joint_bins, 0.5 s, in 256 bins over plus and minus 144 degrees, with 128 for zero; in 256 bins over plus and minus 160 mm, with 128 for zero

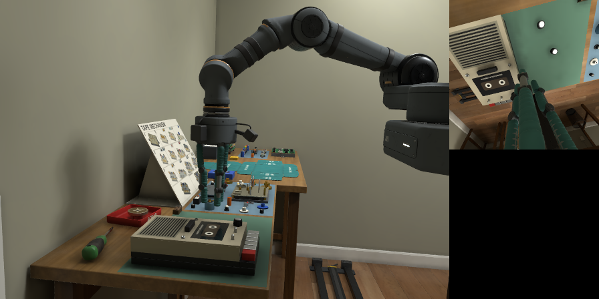R joints 80 -96 63 64 -17 62 -30, 548 -25 112, 0 0 -100, 49 -87 0, 32. Torso joints 843. Base. Camera 399 845 350, 14 -98 -13, -99 -15 3

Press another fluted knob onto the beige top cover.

110 156 139 113 127 132 117 64 128 128 128 128
